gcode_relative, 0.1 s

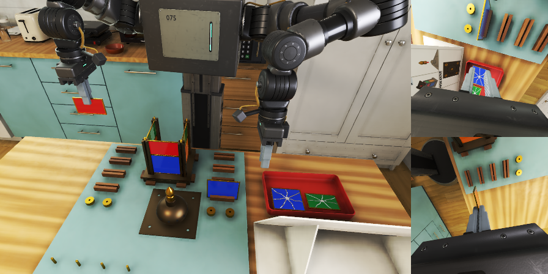R 459 -232 247, 0 0 -100, 100 9 0, 2. L 511 296 148, 22 2 -98, -97 -10 -22, 22. Base. Camera 1005 223 610, -77 -14 -63, -19 98 1

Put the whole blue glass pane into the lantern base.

T1 G91 G1 X0.0 Y0.0 Z0.0 A0.0 B0.0 C0.0 S0.0
T2 G91 G1 X8.4 Y-21.0 Z-2.3 A0.0 B2.2 C0.0 S21.9
